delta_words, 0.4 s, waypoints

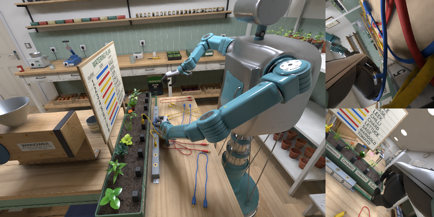R 0 476 1050, -36 93 -1, -93 -36 -3, 12, tips 17 28 106, 18 66 108, 6 44 74. L -91 591 780, -80 29 53, -53 7 -84, 0, tips 12 -37 105, 19 -58 108, 6 -46 62. Base. Camera 652, -4 54 84, 100 7 0

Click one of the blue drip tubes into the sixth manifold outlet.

R left 2 up 1 tipaway 0 open 1t500499501i500501500m500500499 L down 18 near 6 tipnear 1 tipright 1 open 1t509477485i505524483m500500500 B500500500
